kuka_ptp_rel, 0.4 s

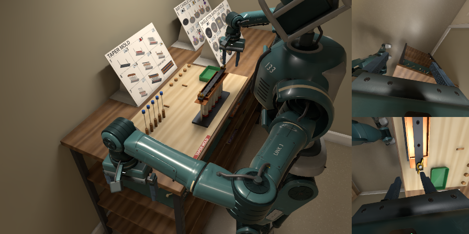R joints 101 102 -96 137 -88 94 -46, 264 -377 1047, 1 1 -100, 99 -13 1, 50. L joints 105 72 -95 89 -85 99 -77, 451 449 1108, 0 0 -100, 100 -8 0, 110. Torso joints 464. Base. Camera 202 854 1742, 21 -73 -65, -97 -23 -5

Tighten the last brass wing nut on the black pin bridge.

R: PTP_REL {A1 2.75, A2 -1.18, A3 -2.25, A4 4.80, A5 0.24, A6 0.51, A7 -3.58}
R: GRIP(49.8)
L: PTP_REL {A1 0.03, A2 -0.05, A3 0.01, A4 -0.17, A5 0.03, A6 0.06, A7 -0.11}
